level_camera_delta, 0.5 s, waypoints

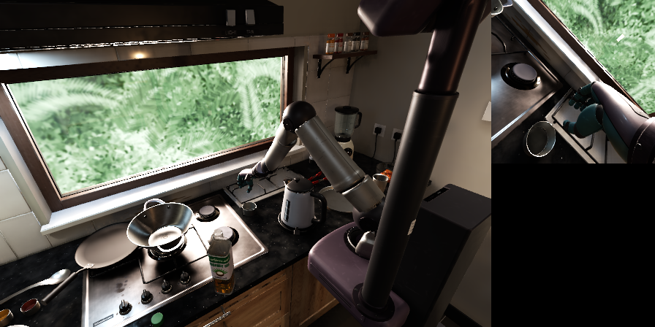R -39 661 1013, -13 98 16, -70 -21 68, 33, tips 15 22 125, 21 70 125, 4 70 125, -12 70 122, -28 72 109. Base. Camera 790, -2 46 89, 100 5 0

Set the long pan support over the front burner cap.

R578488637514522513497t500502501i500500500m500499500r500499500l500501500 B500500500
